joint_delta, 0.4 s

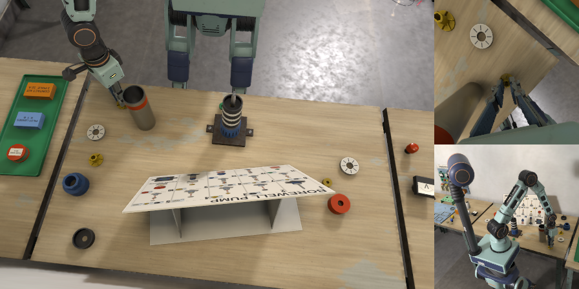R joints 28 40 -11 121 21 20 -18, 349 -246 37, 0 0 -100, -62 -78 0, 17. Torso joints 367. Base. Camera 799 93 784, -40 -3 -92, -10 99 1

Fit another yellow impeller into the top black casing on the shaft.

R487460484507480533499496 B500500500
